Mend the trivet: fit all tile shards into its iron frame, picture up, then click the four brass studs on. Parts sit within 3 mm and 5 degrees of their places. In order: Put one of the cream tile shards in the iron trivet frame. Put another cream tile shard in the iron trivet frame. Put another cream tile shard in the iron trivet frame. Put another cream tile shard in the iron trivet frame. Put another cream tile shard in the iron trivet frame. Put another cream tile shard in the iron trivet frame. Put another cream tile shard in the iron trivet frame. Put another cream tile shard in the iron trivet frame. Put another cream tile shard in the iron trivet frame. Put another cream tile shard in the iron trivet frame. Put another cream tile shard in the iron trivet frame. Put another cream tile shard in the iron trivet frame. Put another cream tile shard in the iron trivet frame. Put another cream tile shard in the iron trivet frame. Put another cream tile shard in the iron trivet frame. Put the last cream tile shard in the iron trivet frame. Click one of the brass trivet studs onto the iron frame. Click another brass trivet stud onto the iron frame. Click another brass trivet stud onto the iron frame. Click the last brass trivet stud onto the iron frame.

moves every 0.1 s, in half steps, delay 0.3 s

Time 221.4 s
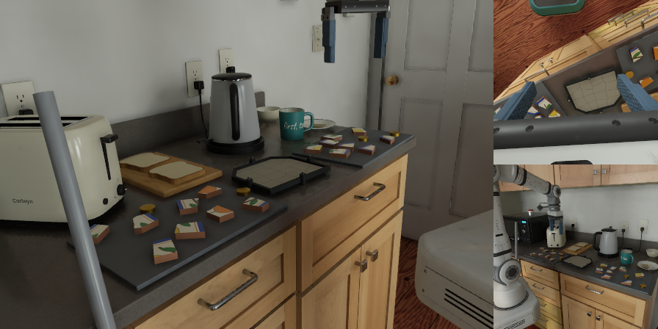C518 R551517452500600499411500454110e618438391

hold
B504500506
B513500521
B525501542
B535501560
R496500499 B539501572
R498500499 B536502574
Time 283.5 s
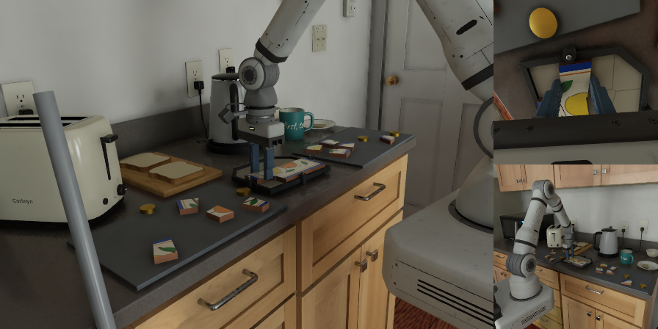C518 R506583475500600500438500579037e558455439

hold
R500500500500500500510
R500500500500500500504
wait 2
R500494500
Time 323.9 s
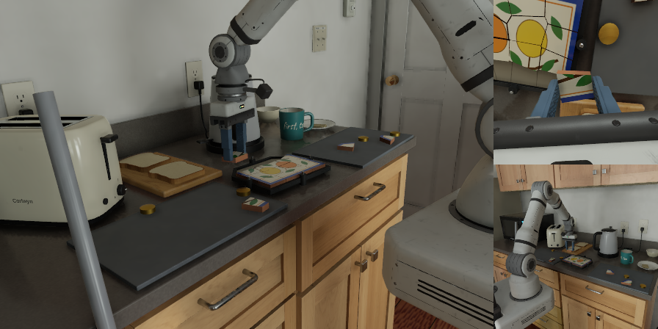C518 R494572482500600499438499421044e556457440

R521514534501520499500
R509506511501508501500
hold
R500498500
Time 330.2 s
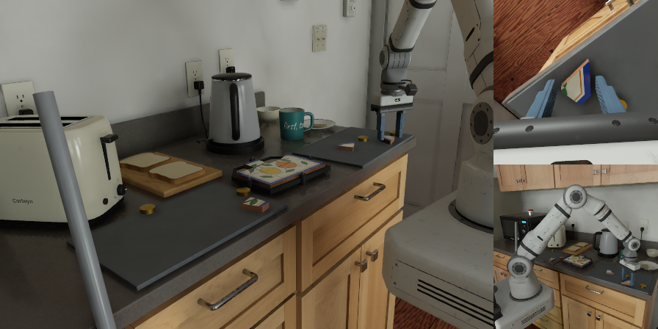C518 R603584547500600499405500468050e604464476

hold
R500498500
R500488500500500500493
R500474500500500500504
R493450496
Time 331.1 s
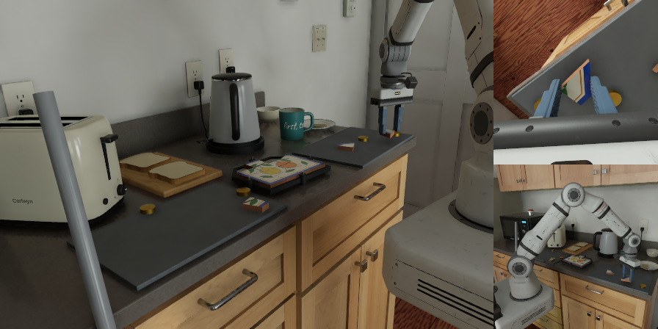C518 R602575546500600500405500469039e603460471

R387494439500512500500
R384500436499512501500
R383500435499512501500
R383500435500512503500
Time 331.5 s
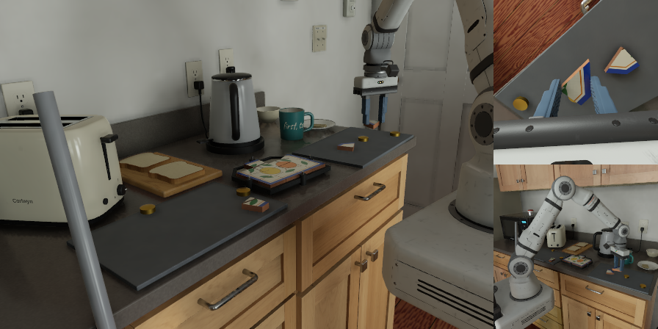C518 R583569536501600500403501475039e595454462

R383500435501512501500
R383500435500512500500
R381498436499510501500
R383500435499510501500
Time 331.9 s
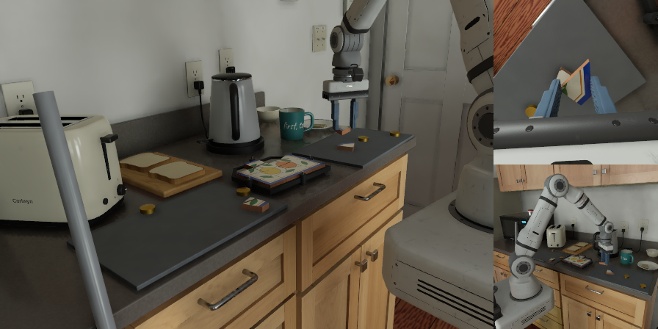C518 R559569522500600500401500483039e585452455

R383500435499512501500
R383500435499512501500
R381502436499512501500
R384510436500512503500
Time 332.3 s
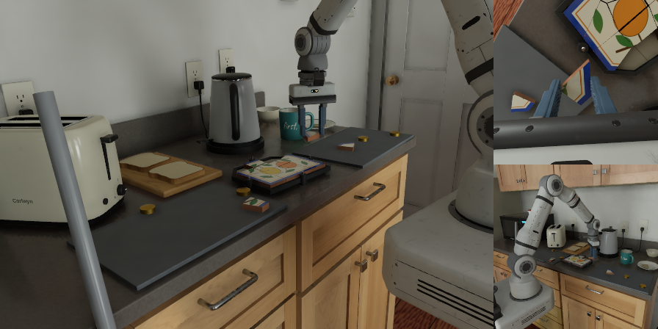C518 R535569509501600500400501491039e575452449

R384520436500512500500
R391528440500510500500
R403530448499508501500
R433524463500506503500
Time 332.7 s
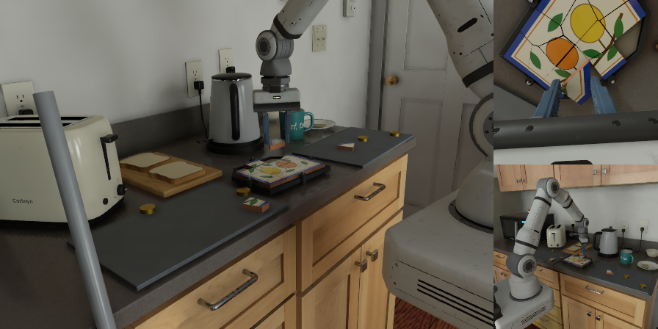C518 R511571496501600500400501500039e564455446

R464514480
R486506492
hold
hold
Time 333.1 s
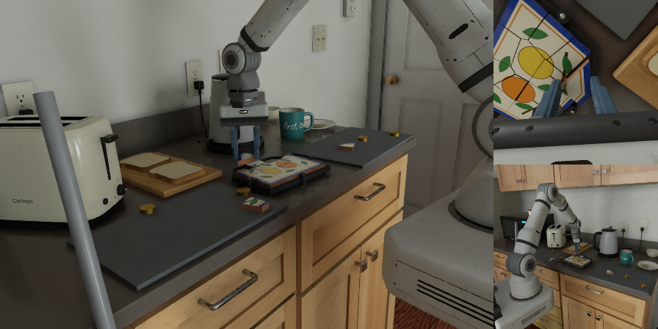C518 R496576488501600500400501504039e555459444

R501500501500502500500
hold
hold
R500506500
R500514500
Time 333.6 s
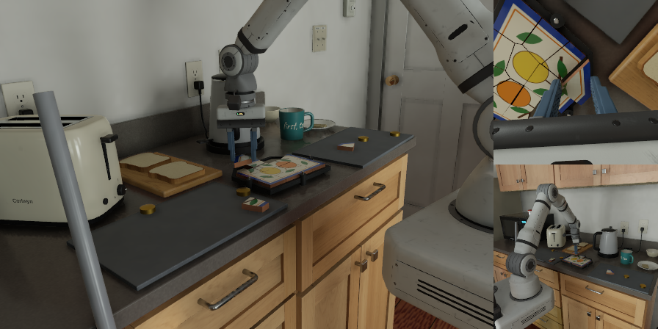C518 R495576488500600500400500505039e554459444

R500518500
R500516500
R503512500
R504508498
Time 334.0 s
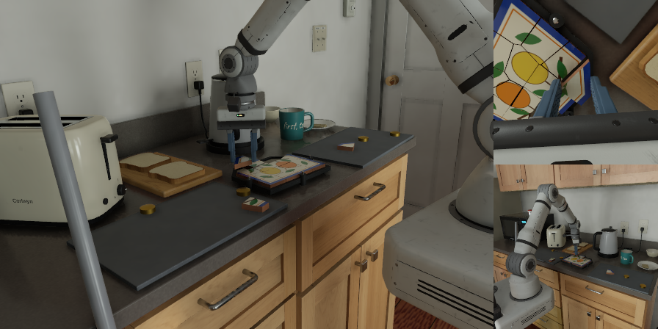C518 R495578488500600500400500505039e553460445

R504506498
R501506499
R500504500
hold
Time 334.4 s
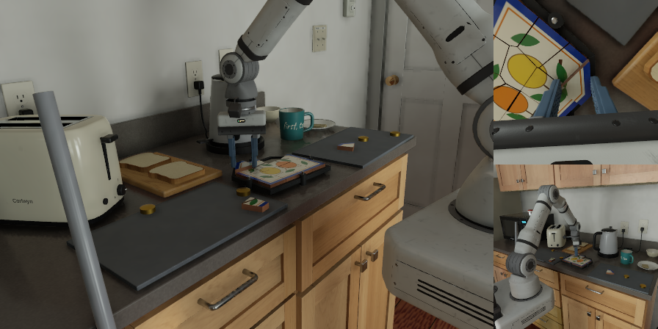C518 R496581488500600500400500505039e553461445

hold
hold
R500500500500500500510
R500500500500500500504
hold
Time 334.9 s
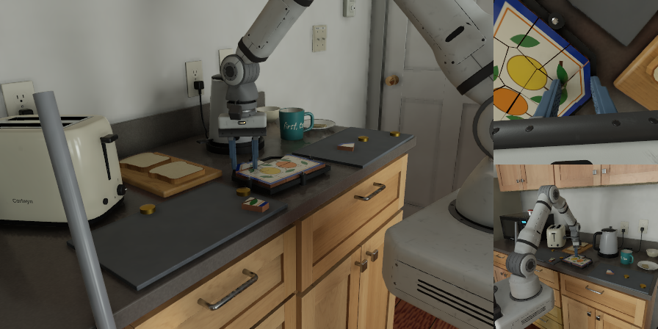C518 R496582488500600500400500505039e552461446

R500498500
hold
hold
R500496500
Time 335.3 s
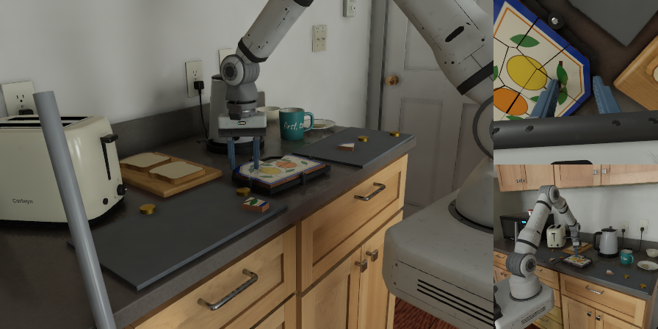C518 R496582488500600500400500505043e552461446

R500488500
R501470496
R503452486500504500500
R503448462500510500514
R507460429500520500500
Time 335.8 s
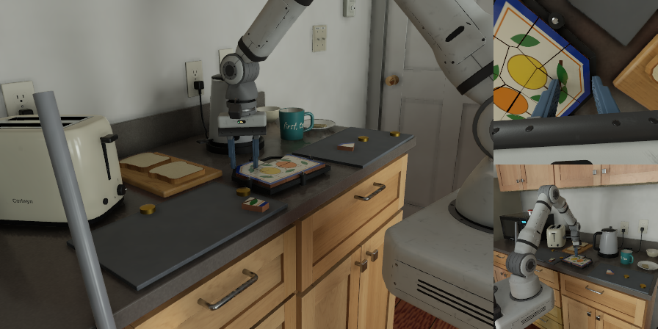C518 R496580488500600500400500505043e554460445

R509480401500526500500
R512492384500532500500
R510504377499534499500
R511512375497534500500
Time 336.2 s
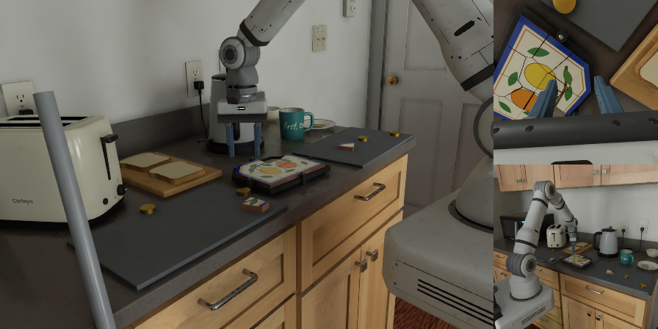C518 R497571478500600500401500515057e559454436

R510522380499532501500
R510526388500530500500
R509524412499524499500
R504516446497516500500
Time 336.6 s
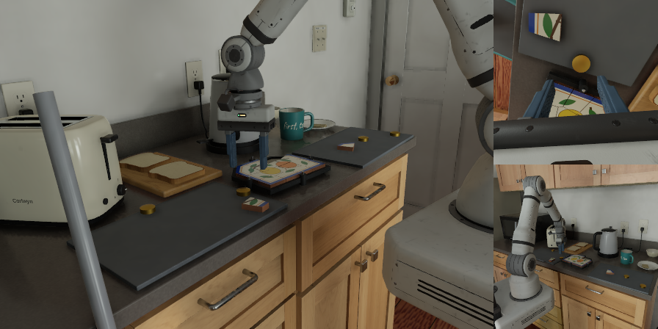C518 R499572453500600500407500538057e562449425

R501508476499508501500
hold
R500500497
hold
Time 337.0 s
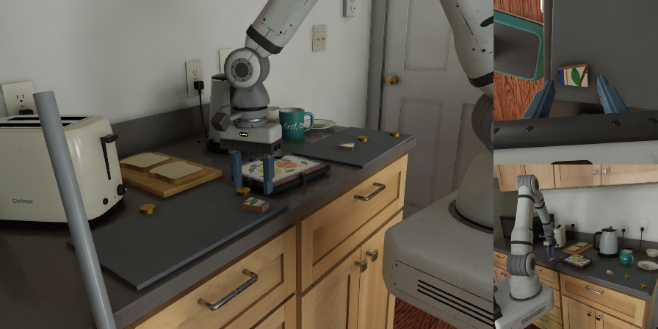C518 R500576437501600500414501551057e561449420

hold
R500510500
R500522500
R500530500
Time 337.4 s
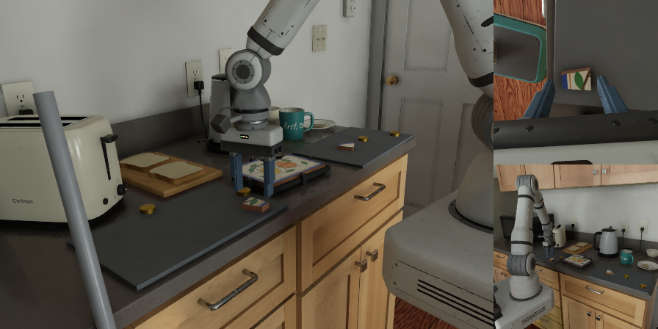C518 R500577437500600500414500551057e561449420

R501528501
R501520501
R500512500500500500482
hold
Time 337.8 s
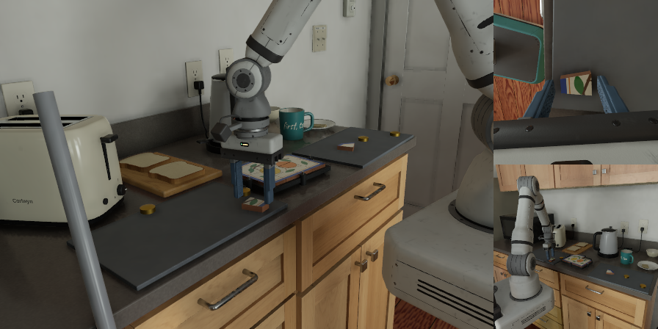C518 R500582437500600500414500551057e557451421

hold
hold
hold
hold
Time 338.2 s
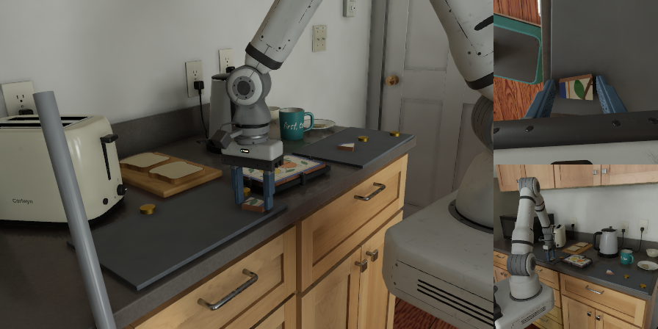C518 R500583437501600500414501551046e556451421

R500498500
R500490500500500500493
R501476501500498500504
R503450506500492500500
R503432514500482500500
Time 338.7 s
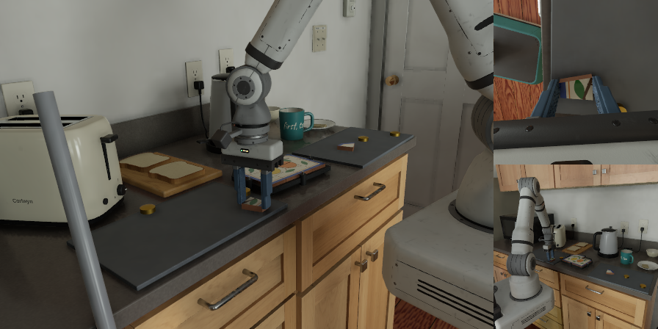C518 R500583437500600500414500551044e557451421

R505440535500458500500
R508462558500432500500
R512482575500412497500
R514494580501402499500
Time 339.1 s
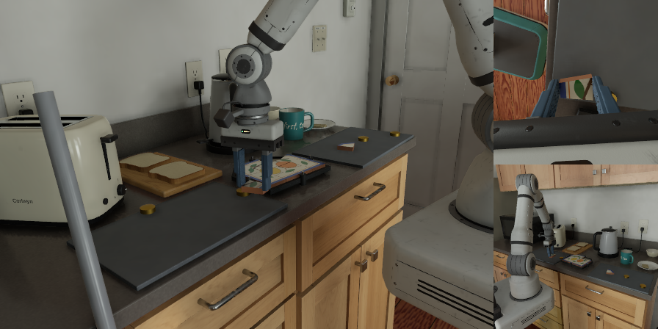C518 R501572440500600500408500538044e564447420

R513500582500398500500
R513500582500396500500
R512500583500396500500
R515500583503396500500
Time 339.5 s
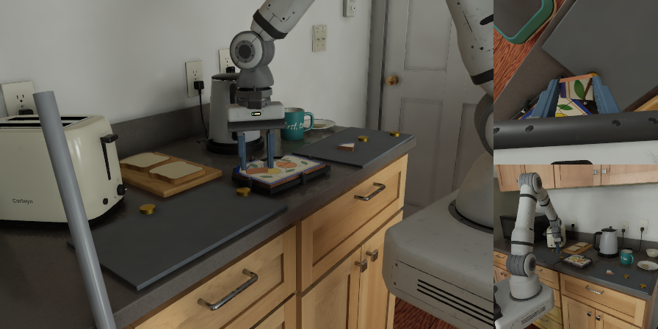C518 R504570456500600499404500474044e566448426

R515500583503396500500
R513498582501396499500
R513500582500398500500
R513502582500398500500
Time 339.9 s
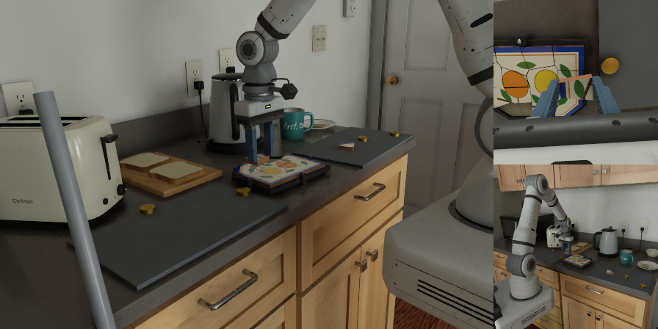C518 R506570473500600500446500416044e565450434

R515510583500396500500
R513518582503398500500
R513526576501404501500
R511528566500416500500
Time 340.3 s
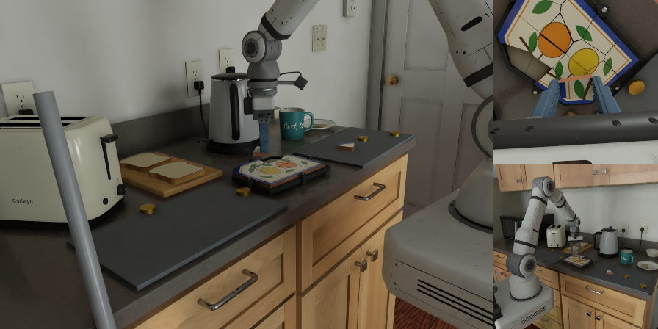C518 R509570490500600499515499401044e564453442

R508522547500440500500
R503514525503466500500
R503504508503486500500
R501500501
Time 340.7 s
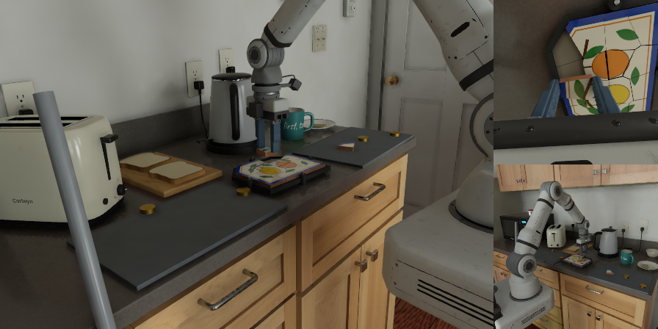C518 R511576503500600499567499426044e562458451

hold
hold
R500506500
R500512500
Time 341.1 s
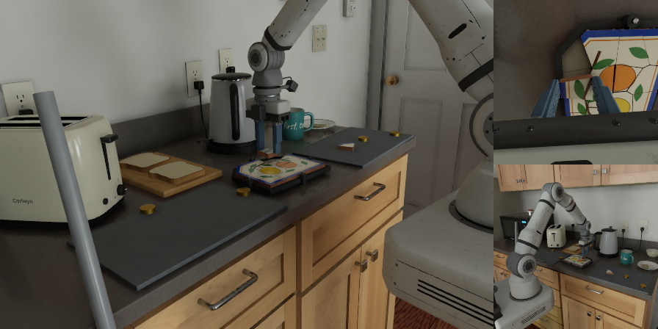C518 R512577504500600500571500430044e562459452

R500514500
R500510500
R501508499
R500508500
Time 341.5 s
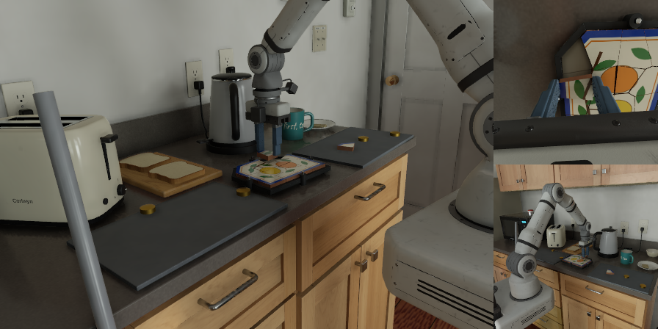C518 R511578504500600500571500430044e561460452

hold
hold
hold
R501502499
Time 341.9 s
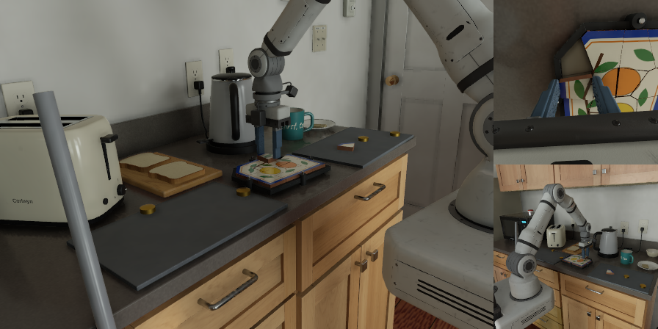C518 R511580504500600500571500430044e560460453

R501506496499500501500
R501508496
R501506499
R501504499
hold
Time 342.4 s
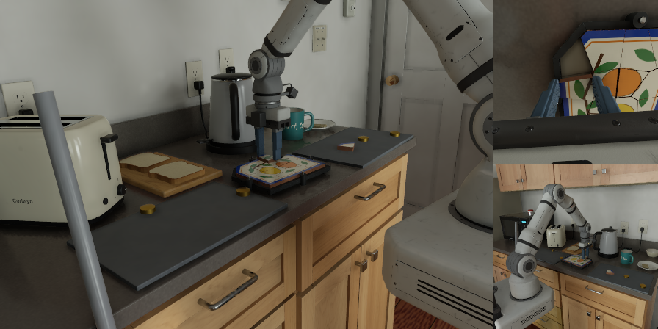C518 R512581504500600499571500430044e560461453

hold
hold
R500500500500500500510
R500500500500500500504
hold
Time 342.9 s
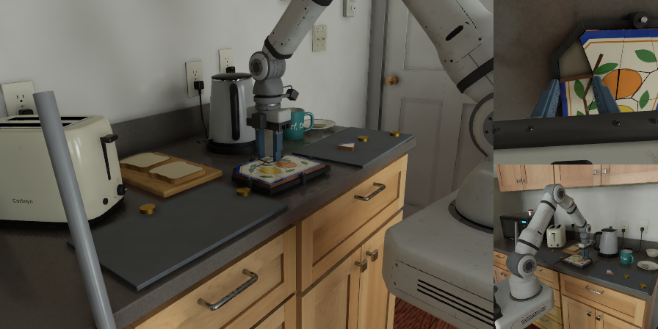C518 R512582504500600499571500430044e560461454

hold
hold
hold
R500494500
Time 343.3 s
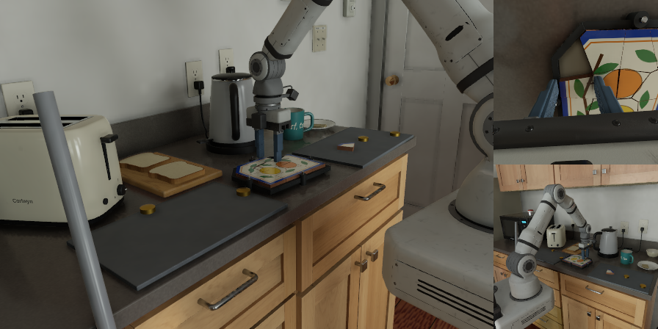C518 R512582504500600499571500430048e560461454

R500486500
R506468503
R513448507500504500500
R534444516500512500509
R563458530500522500500
R589478543500530500500
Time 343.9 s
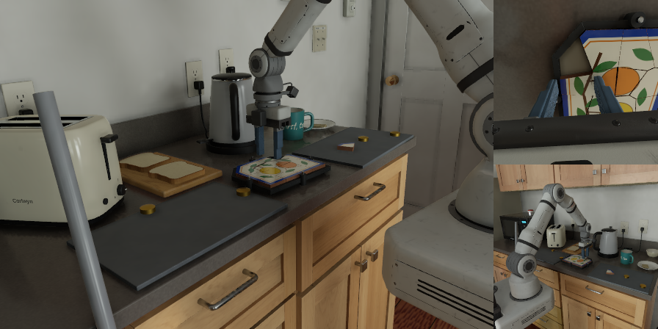C518 R512577504500600499571500430048e563458452

R604492553500536500500
R612498554501538499500
R614500554500538497500
R613504556499538499500
